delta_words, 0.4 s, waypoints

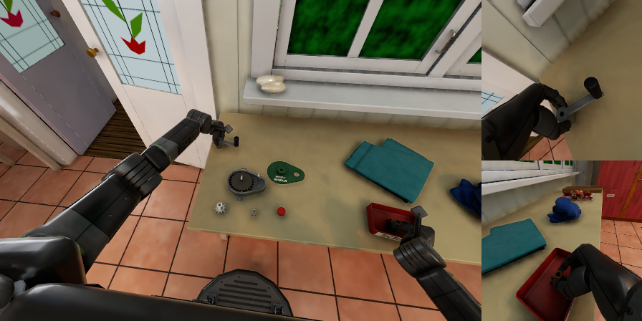R 522 637 233, 3 77 64, 100 0 -4, 5, tips 16 31 124, 16 59 125, 7 45 63, -10 43 56, -22 42 51. L -102 639 617, 0 100 0, -29 0 -96, 24, tips 15 -27 124, 24 -65 125, 7 -66 125, -10 -43 56, -22 -42 51. Base. Head 7 51. Camera 679, 0 79 62, 100 0 0

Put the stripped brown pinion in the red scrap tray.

R down 1 open 4t501497500i500503500m500500500r500500500l501499501 L down 1 tipaway 0 close 15t503470489i498513496m499515494r500500500l501500501 B500500500 E500500
